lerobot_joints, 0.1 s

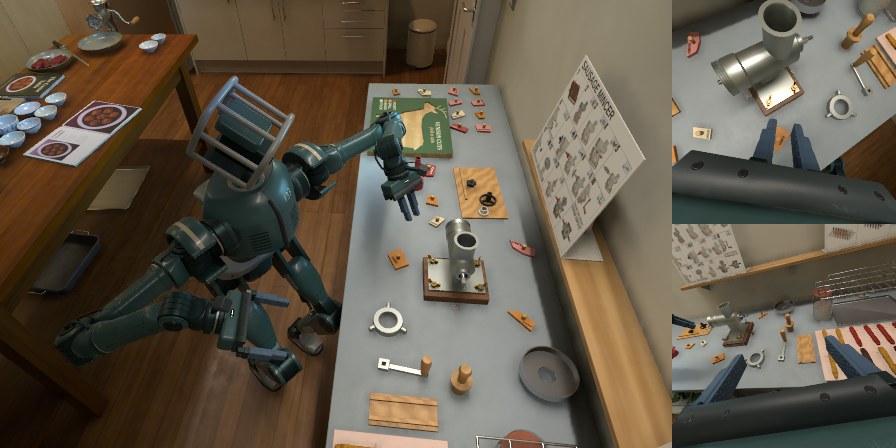R joints 97 86 -64 123 -67 51 -2, 432 -239 339, 65 64 -40, 70 -72 0, 110. L joints 105 79 -72 131 -87 92 46, 388 292 230, 49 -7 -87, -13 -99 0, 21. Torso joints 310. Base. Camera 844 -466 1118, -49 48 -73, 74 67 -5
{"right_j1.pos": 97.3, "right_j2.pos": 85.8, "right_j3.pos": -63.6, "right_j4.pos": 123.2, "right_j5.pos": -67.4, "right_j6.pos": 51.1, "right_j7.pos": -1.8, "right_grip.pos": 100, "left_j1.pos": 105.5, "left_j2.pos": 78.8, "left_j3.pos": -72.4, "left_j4.pos": 131.5, "left_j5.pos": -87.3, "left_j6.pos": 91.6, "left_j7.pos": 46.1, "left_grip.pos": 19, "t1.pos": 309.7, "forward.pos": 0.0, "left.pos": 0.0, "turn_left.pos": 0.0}

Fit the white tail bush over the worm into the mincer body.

{"right_j1.pos": 97.1, "right_j2.pos": 86.0, "right_j3.pos": -63.7, "right_j4.pos": 122.9, "right_j5.pos": -67.0, "right_j6.pos": 50.9, "right_j7.pos": -2.4, "right_grip.pos": 100, "left_j1.pos": 105.5, "left_j2.pos": 78.2, "left_j3.pos": -72.5, "left_j4.pos": 131.4, "left_j5.pos": -87.4, "left_j6.pos": 91.8, "left_j7.pos": 46.4, "left_grip.pos": 19, "t1.pos": 309.7, "forward.pos": -12.6, "left.pos": 14.1, "turn_left.pos": 2.7}
